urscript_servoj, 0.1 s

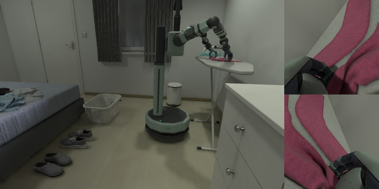R joints 123 37 52 108 35 3 -53, 532 -119 892, 0 0 -100, 83 55 0, 29, tips 13 17 104, 18 61 106, 3 57 105, -11 56 103. L joints 127 39 53 124 53 18 -18, 484 151 892, 0 -1 -100, -99 14 0, 33, tips 12 -12 105, 18 -58 105, 3 -57 105, -11 -58 102. Torso joints 652. Base. Camera -97 -1746 1066, -11 94 -32, 99 11 0
servoj([2.1382, 0.6488, 0.9079, 1.8876, 0.6177, 0.0529, -0.9208]) # right
rq_move(162) # right
set_thumb([0.013, 0.017, 0.104]) # right
set_index([0.018, 0.061, 0.106]) # right
set_middle([0.003, 0.057, 0.105]) # right
set_ring([-0.011, 0.056, 0.103]) # right
servoj([2.2206, 0.6725, 0.9308, 2.1656, 0.9188, 0.3130, -0.3130]) # left
rq_move(149) # left
set_thumb([0.012, -0.012, 0.105]) # left
set_index([0.018, -0.058, 0.105]) # left
set_middle([0.003, -0.057, 0.105]) # left
set_ring([-0.011, -0.058, 0.102]) # left
set_torso([0.652])
set_base([0.000, 0.000, 0.0000])

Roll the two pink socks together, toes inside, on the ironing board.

servoj([2.1345, 0.6458, 0.9058, 1.8851, 0.6189, 0.0521, -0.9212]) # right
rq_move(191) # right
set_thumb([0.013, 0.022, 0.104]) # right
set_index([0.018, 0.055, 0.105]) # right
set_middle([0.003, 0.052, 0.105]) # right
set_ring([-0.011, 0.050, 0.103]) # right
servoj([2.2162, 0.6724, 0.9286, 2.1642, 0.9152, 0.3212, -0.3157]) # left
rq_move(207) # left
set_thumb([0.012, -0.017, 0.104]) # left
set_index([0.018, -0.054, 0.105]) # left
set_middle([0.003, -0.052, 0.105]) # left
set_ring([-0.011, -0.052, 0.102]) # left
set_base([0.000, 0.000, -0.0001])
